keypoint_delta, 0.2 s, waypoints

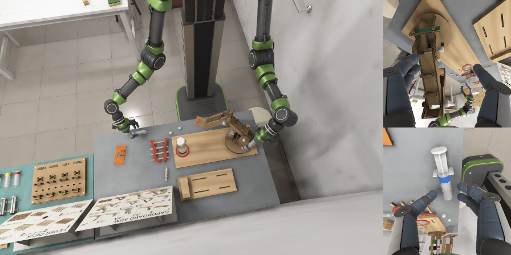R -357 1250 474, 34 94 5, -15 0 99, 37, tips 0 -28 145, 12 27 147, -12 27 147. L 277 1059 354, -33 94 13, -56 -9 -82, 104, tips 0 61 146, 12 -60 147, -12 -60 147. Base. Camera 2096, -1 93 37, 100 1 0

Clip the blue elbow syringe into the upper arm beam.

R509525497500501499495500507t500500500i500500500m500500500 L499500499498500497503501505t500500500i500500500m500501500 B500500499
